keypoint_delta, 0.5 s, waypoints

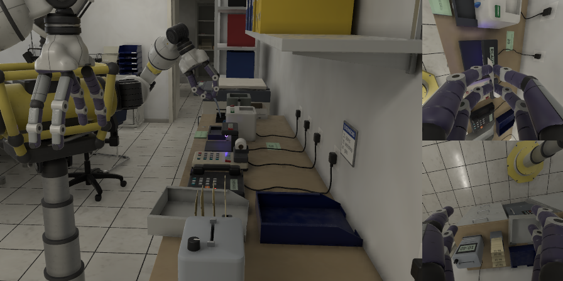R -359 261 1028, 0 100 0, 19 0 98, 202, tips 29 -117 235, 29 116 235, -29 116 235, -29 -116 235. L 8 328 2029, 51 86 -6, 86 -51 -9, 0, tips 30 12 236, 29 -13 236, -29 -11 236, -29 12 237. Camera 1442, 0 27 96, 100 -1 0

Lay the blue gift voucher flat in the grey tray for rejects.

R502501501499500499499499500t500500500i500500500m500500500r500500500 L645517392483492426484498447t500487495i500517493m500516493r500483493
